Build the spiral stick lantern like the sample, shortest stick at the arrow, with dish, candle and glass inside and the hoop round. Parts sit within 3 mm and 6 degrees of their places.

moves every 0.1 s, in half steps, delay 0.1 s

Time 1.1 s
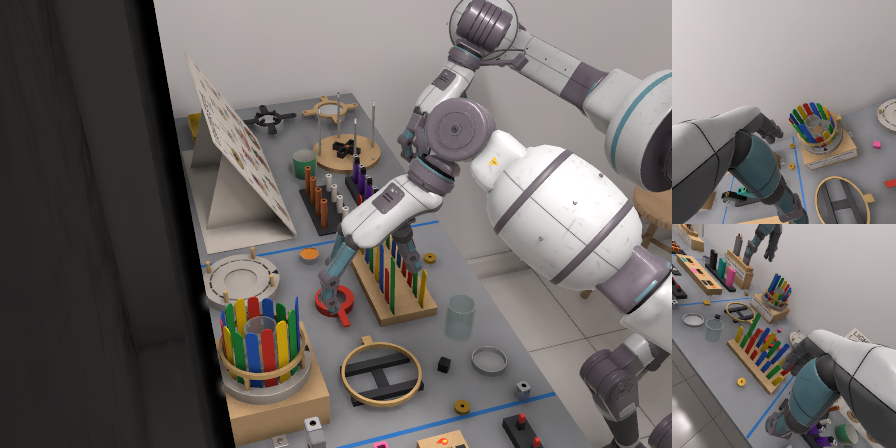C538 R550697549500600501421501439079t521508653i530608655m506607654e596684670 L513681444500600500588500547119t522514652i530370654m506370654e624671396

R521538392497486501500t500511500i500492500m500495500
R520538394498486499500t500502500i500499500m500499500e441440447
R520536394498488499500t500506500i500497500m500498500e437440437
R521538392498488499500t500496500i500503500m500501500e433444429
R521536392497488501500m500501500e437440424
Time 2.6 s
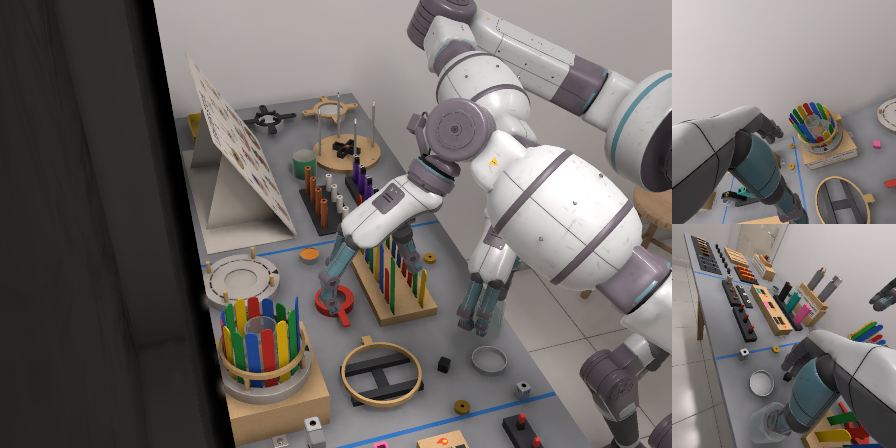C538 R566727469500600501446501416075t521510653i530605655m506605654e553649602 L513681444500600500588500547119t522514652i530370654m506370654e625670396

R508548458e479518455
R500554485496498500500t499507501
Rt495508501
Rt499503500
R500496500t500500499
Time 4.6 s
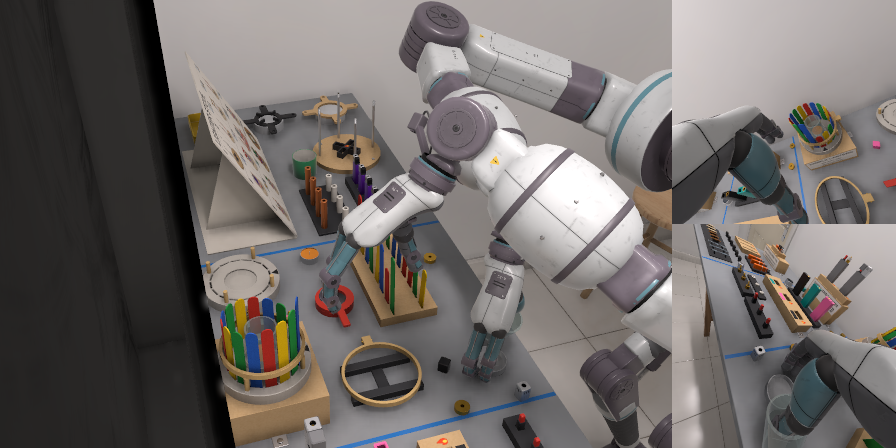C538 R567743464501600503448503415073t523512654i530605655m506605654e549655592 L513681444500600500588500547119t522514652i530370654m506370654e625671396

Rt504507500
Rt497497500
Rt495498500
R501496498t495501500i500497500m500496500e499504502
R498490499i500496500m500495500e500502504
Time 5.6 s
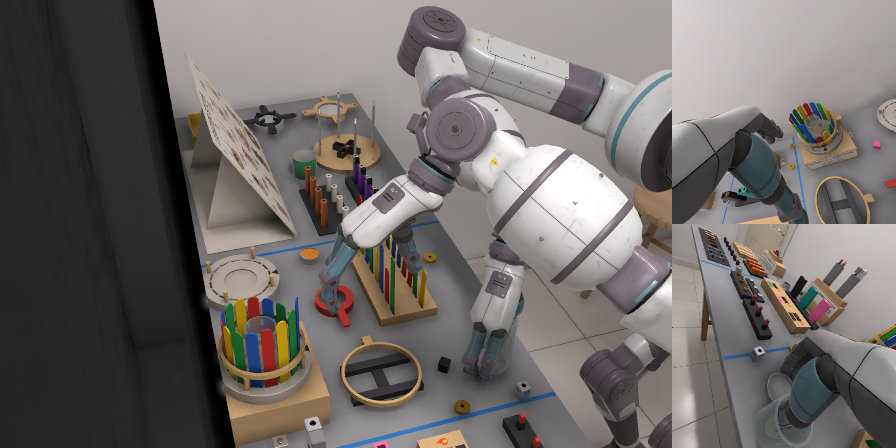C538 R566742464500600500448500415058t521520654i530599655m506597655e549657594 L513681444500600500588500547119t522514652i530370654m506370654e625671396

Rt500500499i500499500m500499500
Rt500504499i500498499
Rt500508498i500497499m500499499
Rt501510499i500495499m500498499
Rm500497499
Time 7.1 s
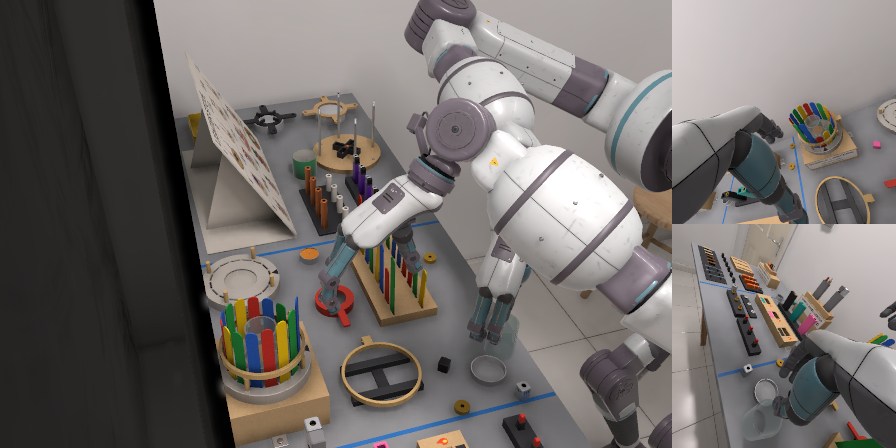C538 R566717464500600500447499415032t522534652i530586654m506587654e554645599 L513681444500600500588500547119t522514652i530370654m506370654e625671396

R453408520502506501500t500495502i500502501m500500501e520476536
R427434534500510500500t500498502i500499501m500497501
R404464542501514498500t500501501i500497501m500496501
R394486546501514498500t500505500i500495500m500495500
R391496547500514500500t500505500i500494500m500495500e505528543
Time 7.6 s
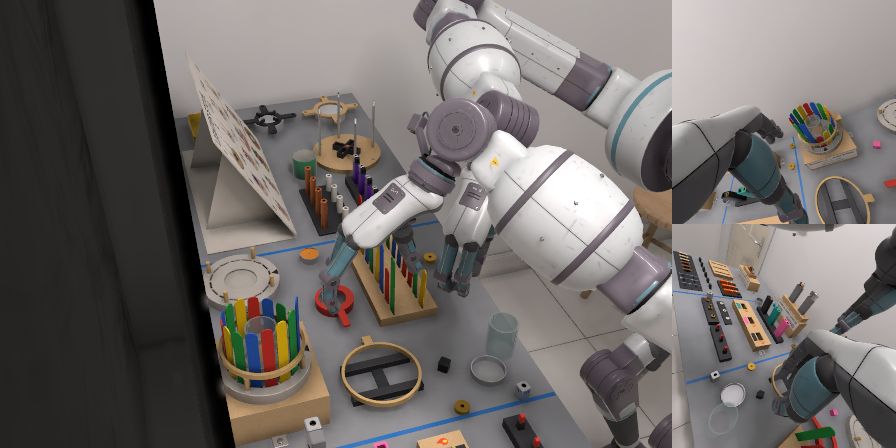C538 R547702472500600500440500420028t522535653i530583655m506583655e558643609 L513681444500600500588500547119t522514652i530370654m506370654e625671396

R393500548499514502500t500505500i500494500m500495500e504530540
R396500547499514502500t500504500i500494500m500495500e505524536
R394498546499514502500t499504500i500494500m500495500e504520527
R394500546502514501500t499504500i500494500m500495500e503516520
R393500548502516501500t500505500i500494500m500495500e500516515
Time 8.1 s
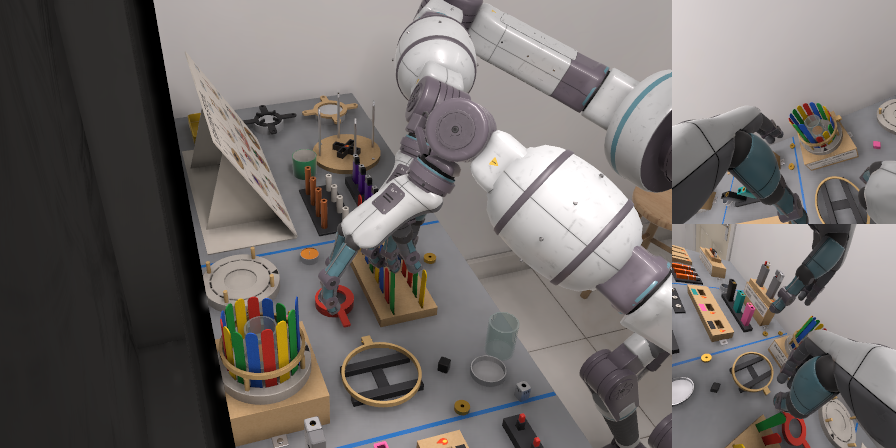C538 R520702485500600500431500428014t521541653i530574655m506575655e559650618 L513681444500600500588500547119t522514652i530370654m506370654e625671396

R394500546500516500500t500505500i500494500m500494500e499516513
R394498546499514502500t500505500i500494500m500494500e498518510
R394498546499514502500t500505500i500494500m500494500
R394498546499514502500t500505500m500495500
R394498546499514502500t500501499m500499499
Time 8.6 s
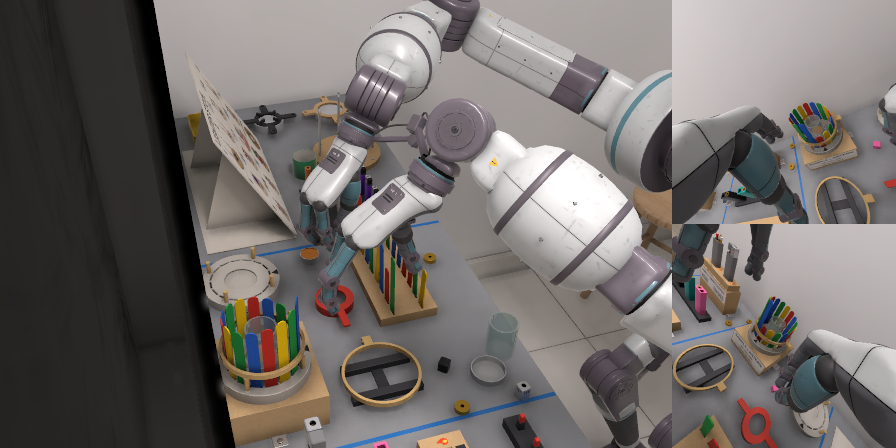C538 R492702497501600499422500437000t522548654i530566655m506566655e559653620 L513681444500600500588500547119t522514652i530370654m506370654e625671396

R394500546501514503500t500505498i500495498m500498499
R394500546501514503500t501508497i500493497m500497498
R394500546502514501500t501510497i500493497m500496499e486512480
R396512545500514500500t500503499i500498499m500499500
R401534543499514502500t500502500
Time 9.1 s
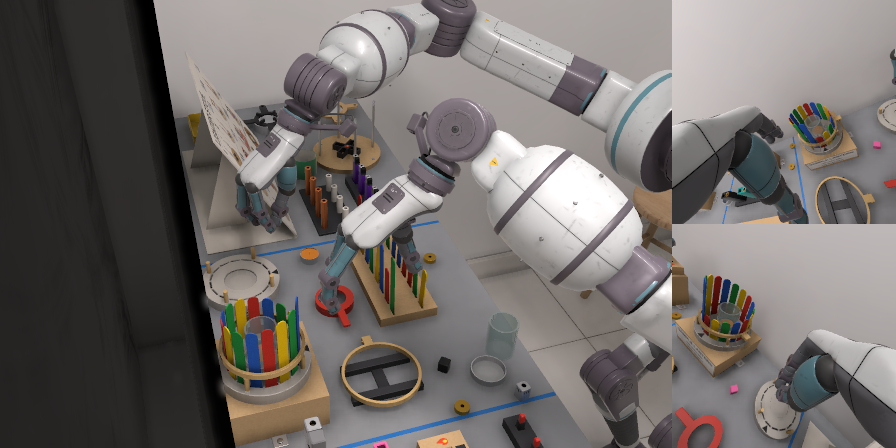C538 R465702509501600500415501447000t521551652i530564654m506563653e556656615 L513681444500600500588500547119t522514652i530370654m506370654e625671396

R423564532501512503500
R450592519501508503500
R476608508
R492610503e493542508
R500594500e494540509
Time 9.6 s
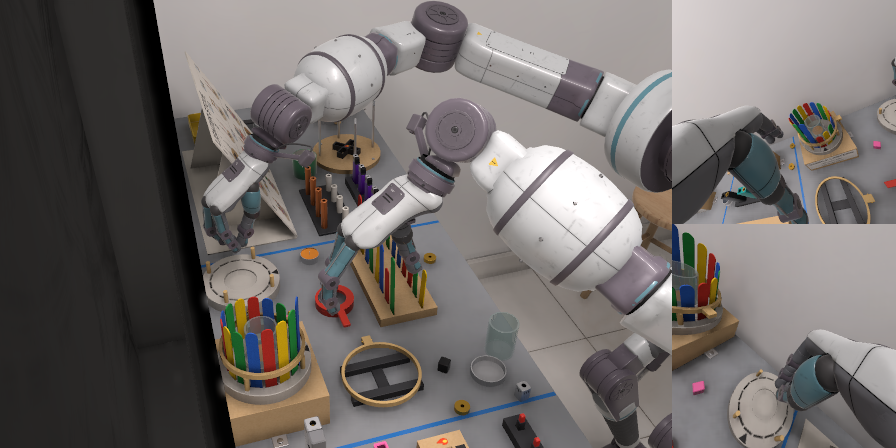C538 R453724515500600500412500452000t521550653i530565655m506564654e553663613 L513681444500600500588500547119t522514652i530370654m506370654e625671396

R500572500
R501544498
hold
hold
hold
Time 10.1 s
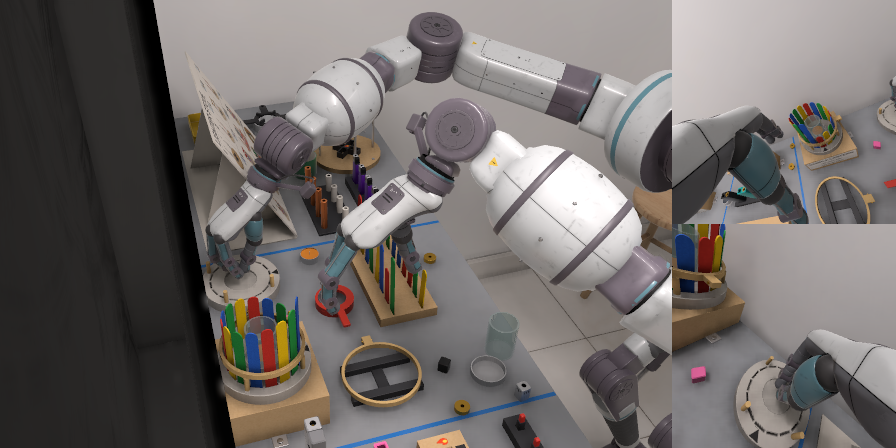C538 R454735514500600500412500452000t521550653i530565655m506564654e552667613 L513681444500600500588500547119t522514652i530370654m506370654e624671396

R500496500
R500478500t500497500i500502500m500505501
R500452500t500482501i500518502m500521502
R500422500t501474501i501529501m500535501
R502406501t500466500i499530500m500527500
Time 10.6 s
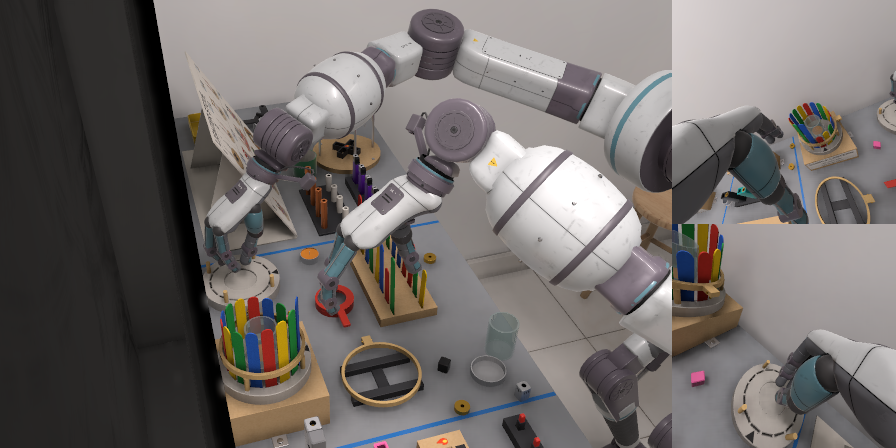C538 R453729515500600500412500452014t521541654i530575656m506576655e552666614 L513681444500600500588500547119t522514652i530370654m506370654e624671396

R502396501i499523498m500518499
R502394501i499513499m500510499e506466491
R500392500e504470489
R500394500
R500394500
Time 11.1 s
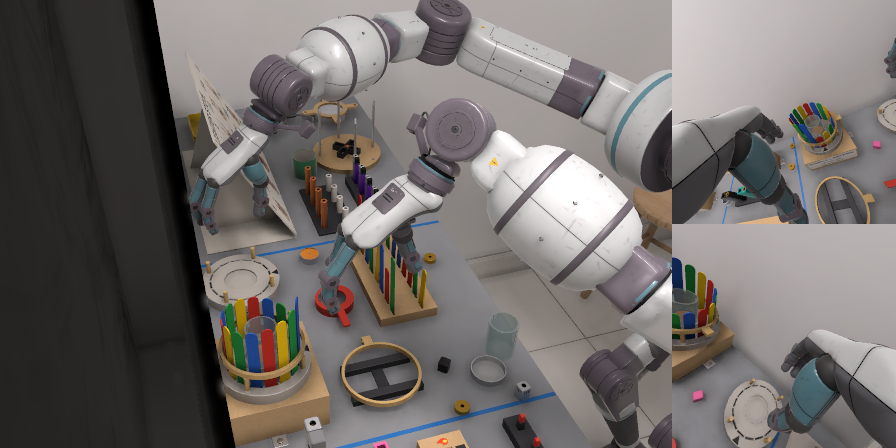C538 R454699515500600500412500452072t521512653i530604655m506604654e554655611 L513681444500600500588500547119t522514652i530370654m506370654e624671396

R501394498
R503400499
R500412500
R500440500
R500468500
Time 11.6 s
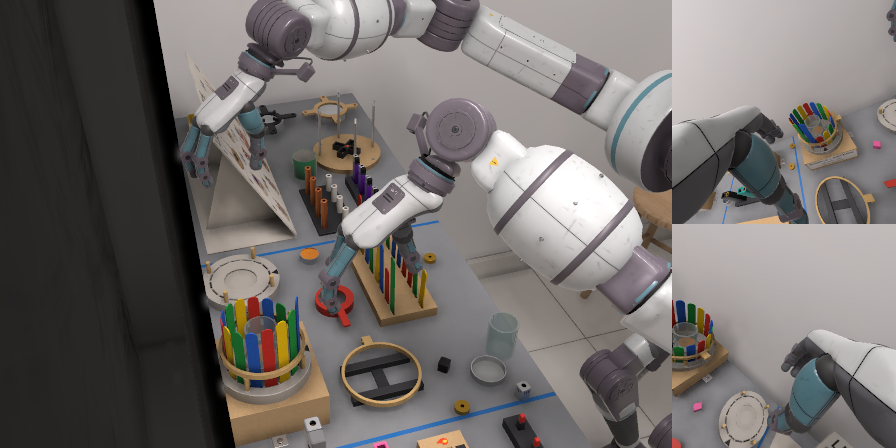C538 R454676515500600500412500452072t521512653i530604655m506604654e556646606 L513681444500600500588500547119t522514652i530370654m506370654e624671396

hold
hold
hold
hold
L500480500
L500462500
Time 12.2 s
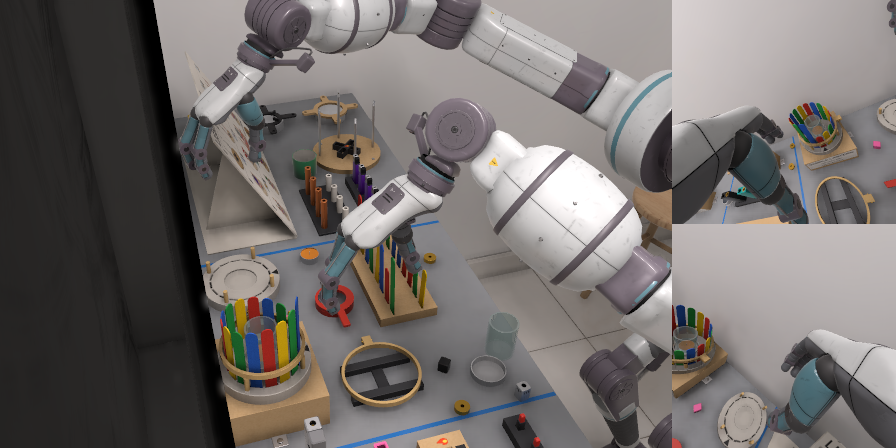C538 R454675514500600500412500452072t521512653i530604655m506604654e556645606 L513681444500600500588500547119t522514652i530370654m506370654e624670396

L500444500
L500442500
L500446500
L500460500
L500480500
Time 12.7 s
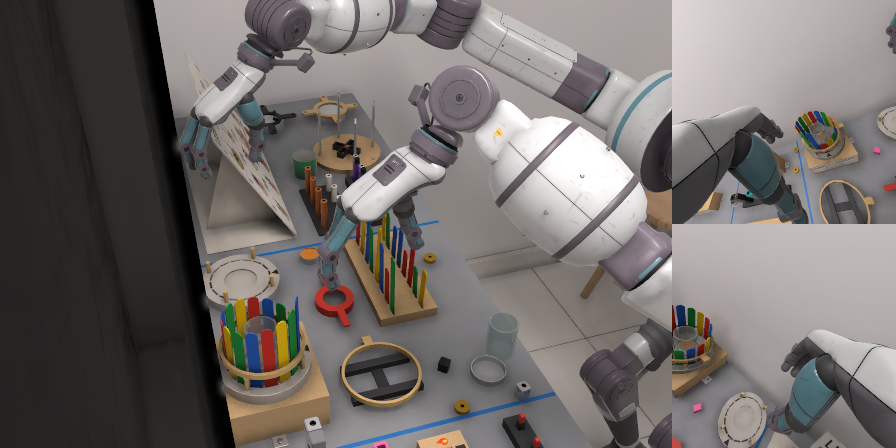C538 R454675515500600500412500453072t521512653i530604655m506604654e556645606 L513668444500600500588500547119t522514652i530370654m506370654e623663400

L500492500
hold
hold
hold
B501503499
B501506498
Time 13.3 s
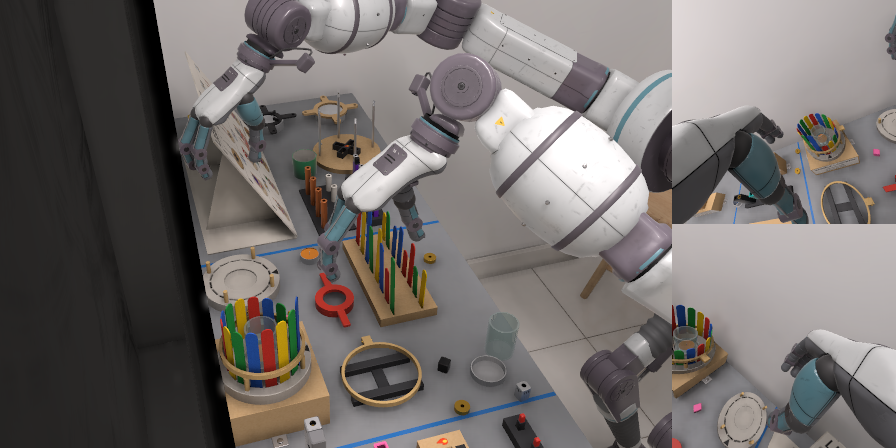C538 R454675515500600500412500452072t521512653i530604655m506604654e556645606 L513666444500600500588500547119t522514652i530370654m506370654e623663400

B502510497
B503513496
R501498498 B504516495
B504519494
B504522494
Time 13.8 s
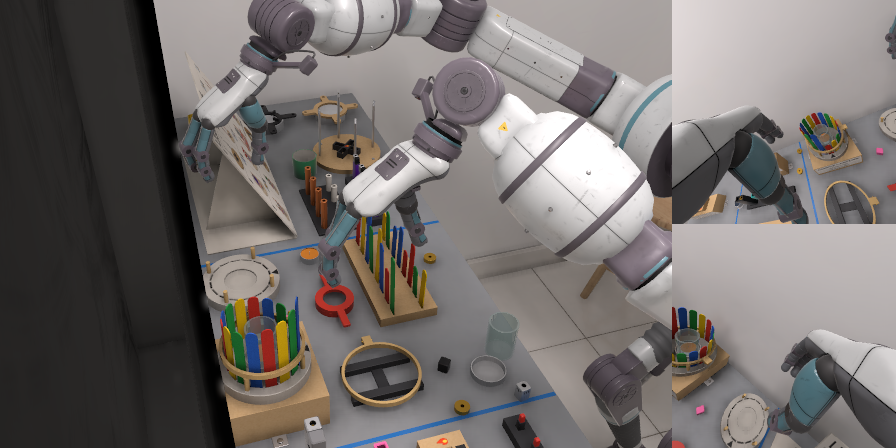C538 R455675512500600500411500454072t521512653i530604655m506604654e559645601 L514666440500600500589500546119t522514652i530370654m506370654e623663394

B505525493
B506528492
B507530491
B507532490
B508534489
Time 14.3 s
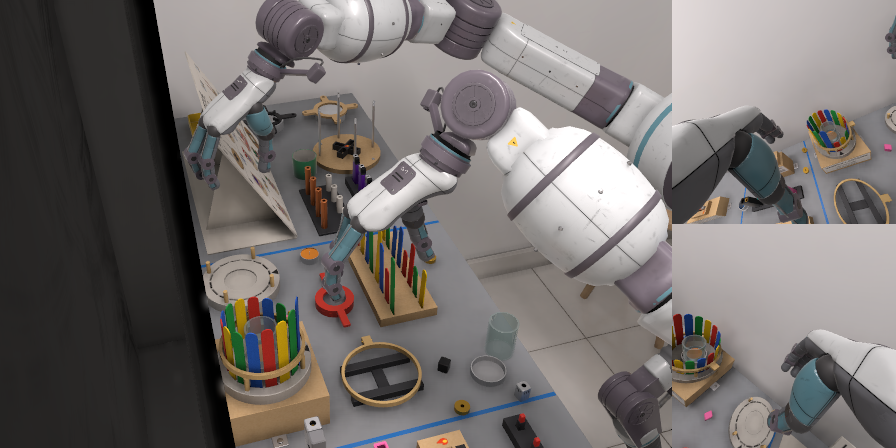C538 R459675505500600500410500456072t521512653i530604655m506604654e565645591 L515666432500600500590500543119t522514652i530370654m506370654e623663383

B508537489
B509538489
B509539488
B509540488
B509541487
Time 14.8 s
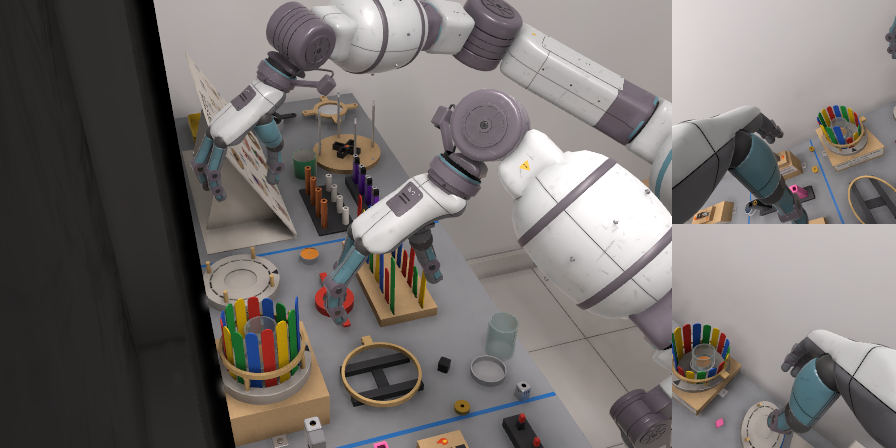C538 R463675496500600500408500460072t521512653i530604655m506604654e573645578 L516666421500600500592500540119t522514652i530370654m506370654e622663367

B509542487
B509542487
B509542488
B510542488
B510542487
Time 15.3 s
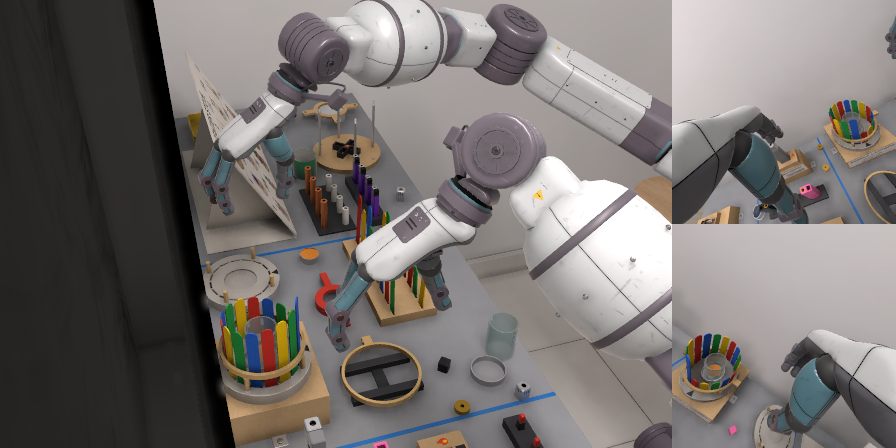C538 R468675486500600500407500464072t521512653i530604655m506604654e581645563 L517666408500600500593500536119t522514652i530370654m506370654e620663350

B509541487
B508540488
B508538489
B508537489
B508535489
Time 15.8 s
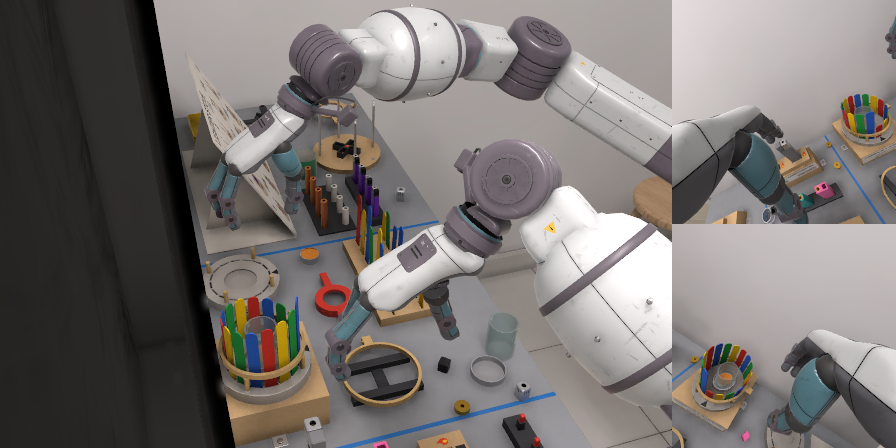C538 R471675476500600500405500468072t521512653i530604655m506604654e588645549 L518666397500600500595500532119t522514652i530370654m506370654e618663334

B508533490
B507531491
B506528492
B506526492
B505523493
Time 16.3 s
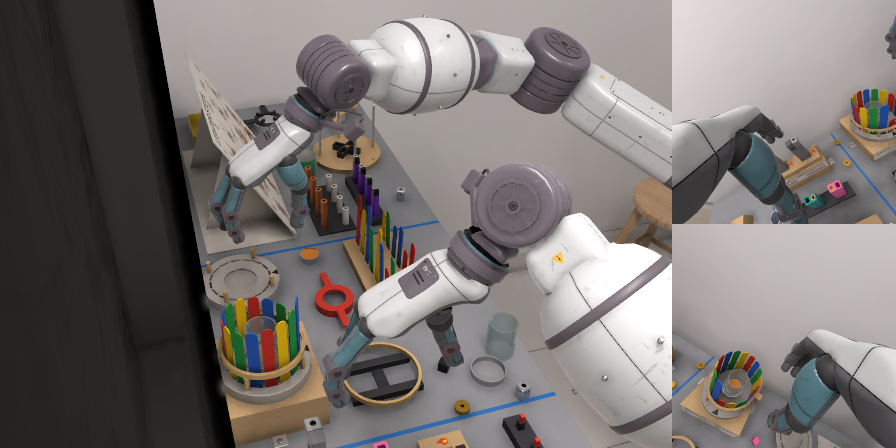C538 R474675468500600500404500471072t521512653i530604655m506604654e592645537 L518666388500600500596500529119t522514652i530370654m506370654e616663322

B504520494
B503517495
B503514496
B503511496
B502507498
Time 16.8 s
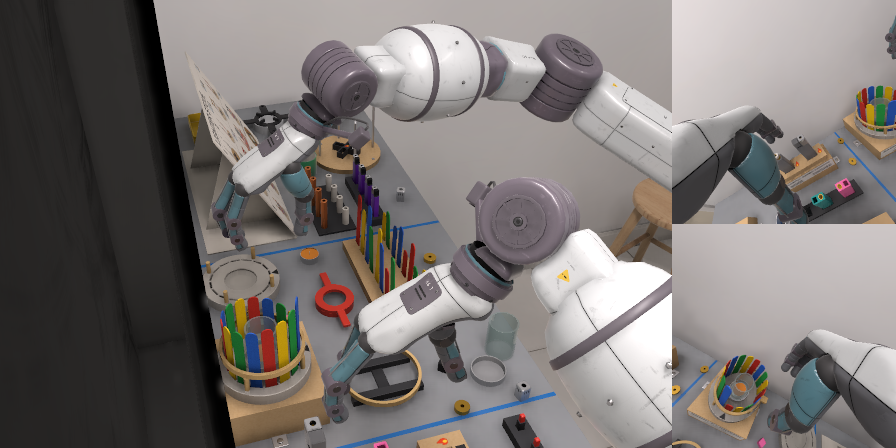C538 R475675464500600500404500473072t521512653i530604655m506604654e595645531 L517666383500600500596500527119t522514652i530370654m506370654e614663316

B501504499
hold
hold
hold
hold
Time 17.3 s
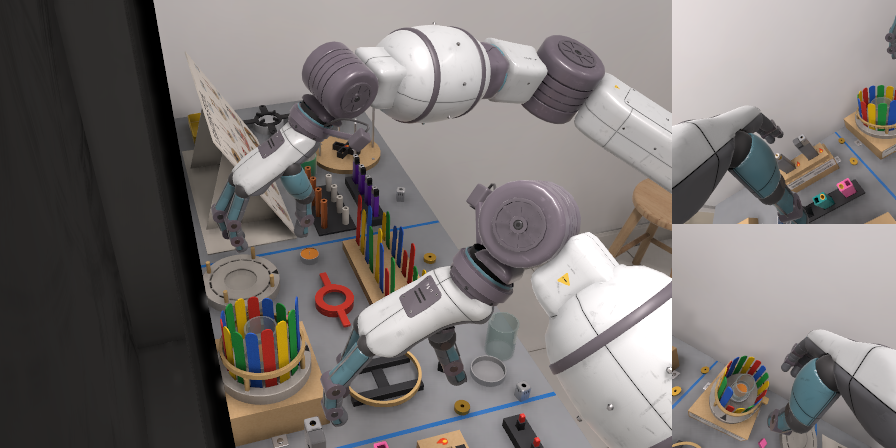C538 R475675464500600500404500473072t521512653i530604655m506604654e595645530 L517666383500600500596500527119t522514652i530370654m506370654e614663315

hold
R524508499
R551518496
R579526497
R594530496
R600534496
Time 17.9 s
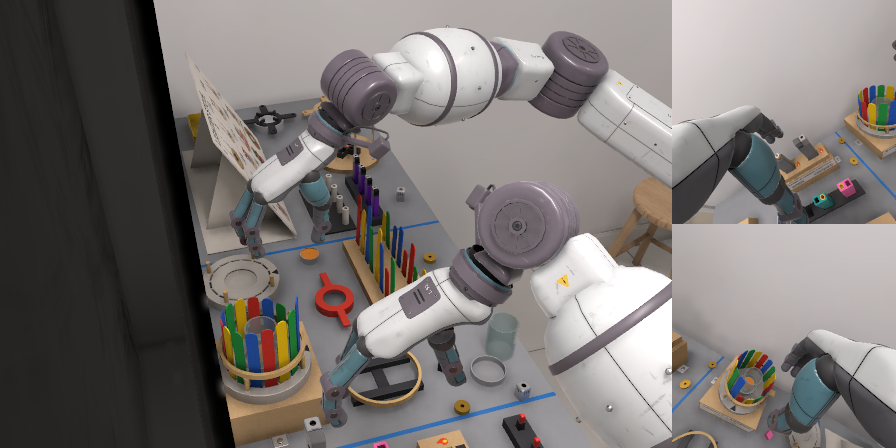C538 R486679463499600500404499473072t521512653i530604655m506604654e602647541 L517666382500600500596500527119t522514652i530370654m506370654e614663315

R603538495e545524565
R604540493e543526560
R605538494e543526555
R605536494e541522548
R605538494501500498500e538528545
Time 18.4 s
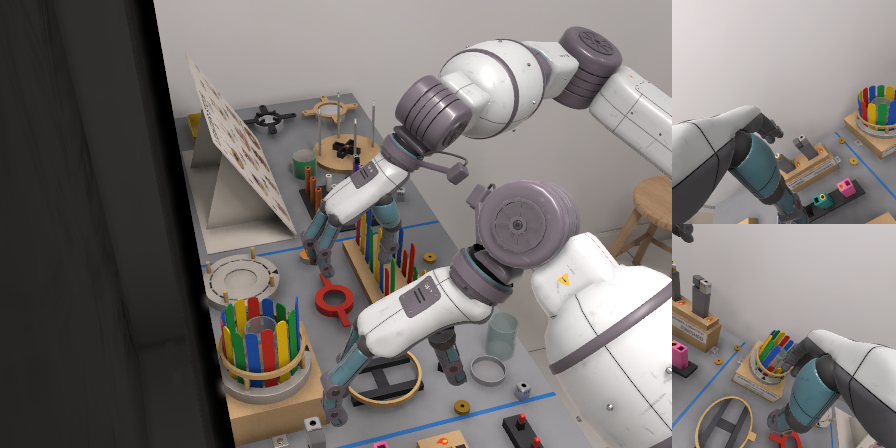C538 R512688461499600500404499473072t521512653i530604655m506604654e614653557 L517666382500600500596500527119t522514652i530370654m506370654e614663315

R605538494
R604538493
R604538493
R605538494
R605540494e533534532
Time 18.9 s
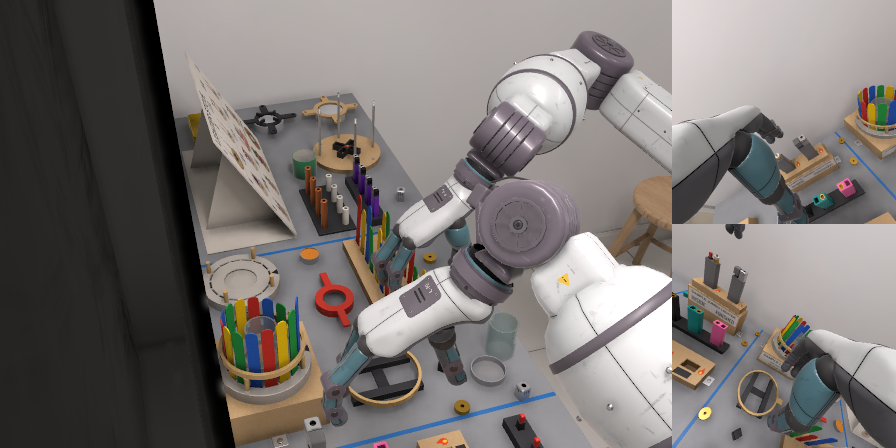C538 R539698460499600500404499473072t521512653i530604655m506604654e624660567 L517666382500600500596500527119t522514652i530370654m506370654e614663315

R601546495e528538528
R590560495
R575574495
R553586497
R531588497
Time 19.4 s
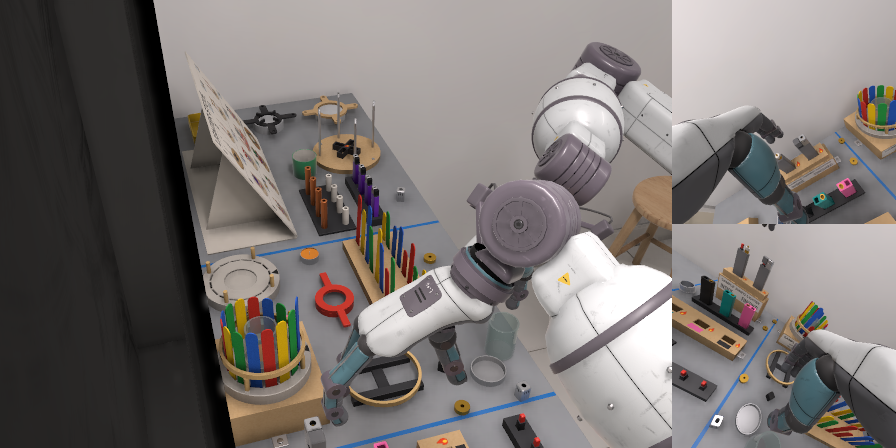C538 R562712458499600500404499473072t521512653i530604655m506604654e631669574 L517666382500600500596500527119t522514652i530370654m506370654e614663315

R513576499
R504558500
R500530500
R500510500
hold
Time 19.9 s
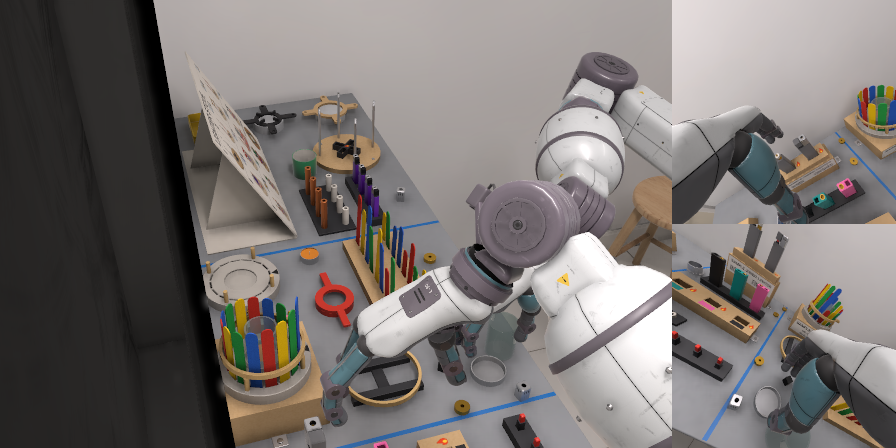C538 R565727458500600500404500473072t521512653i530604655m506604654e631672574 L517666382500600500596500527119t522514652i530370654m506370654e614663315

hold
R499522502
R497544501500502500500
R497556501
R497550501
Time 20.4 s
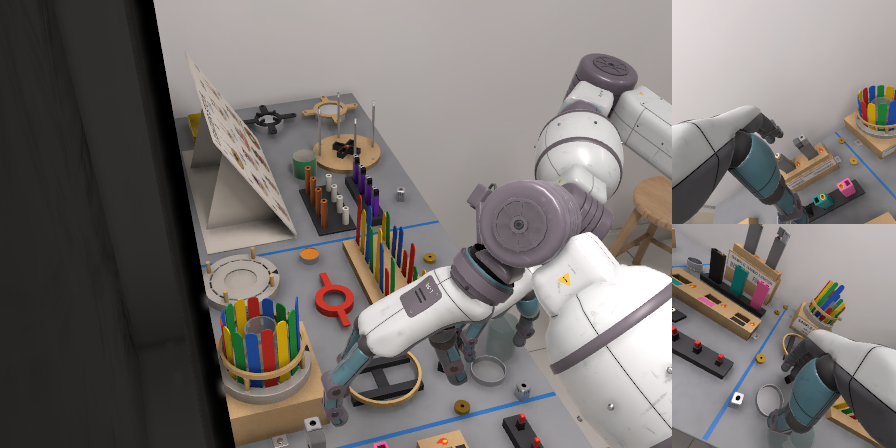C538 R565732458500600500403500474072t521512653i530604655m506604654e630674574 L517666382500600500596500527119t522514652i530370654m506370654e614663315

R500544500
R500538500e496520500
R500532500e497516501
R500526500
R500514500
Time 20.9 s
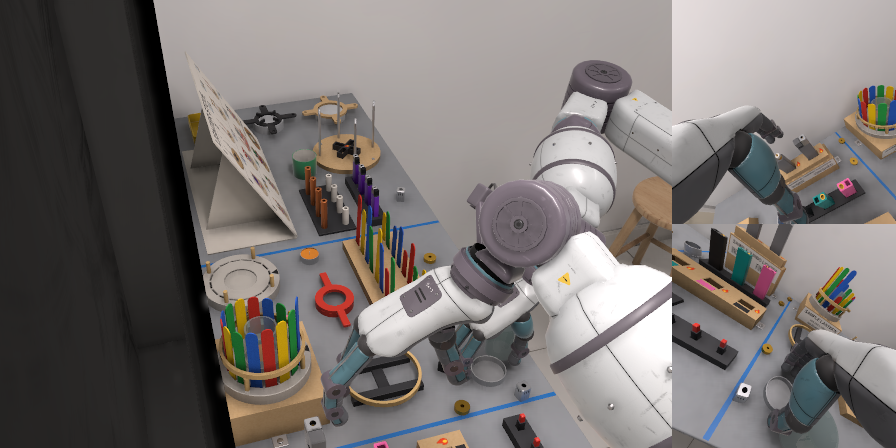C538 R565743458500600500404500474072t521512653i530604655m506604654e630677574 L517666382500600500596500527119t522514652i530370654m506370654e614663315

hold
hold
R500500500
hold
R498502499
R500504500
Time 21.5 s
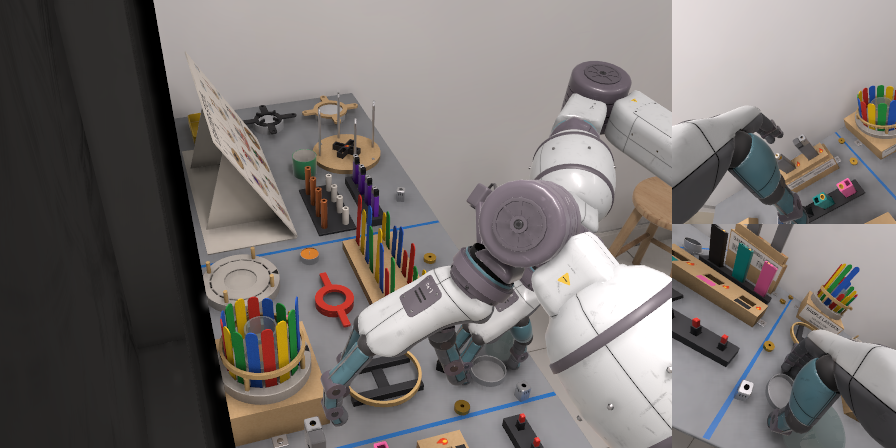C538 R565744458500600500404500474072t521512653i530604655m506604654e629677574 L517666382500600500596500527119t522514652i530370654m506370654e614663315

hold
R500504500
Rt501500500
Ri501500500
Rt501503500i501499500m500499500
R500502500t500506500i500495500m500495500
R500500500
Ri500495500m500495500
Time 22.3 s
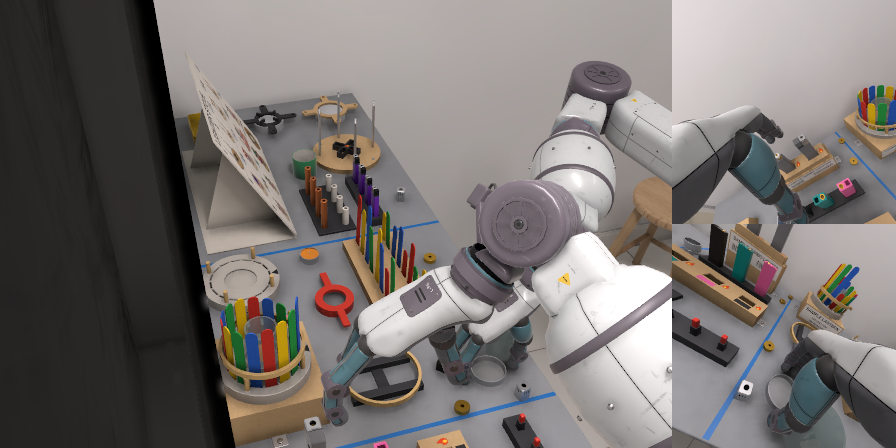C538 R565744458500600500403500474067t521514653i530602655m506601654e629677574 L517666382500600500596500527119t522514652i530370654m506370654e614663315

Rt500504500i500495500m500495500
Rt500504500i500495500m500495500
Ri500495500m500495500
Rt500504500i500495500m500495500
Rt500499500i500499500m500495500
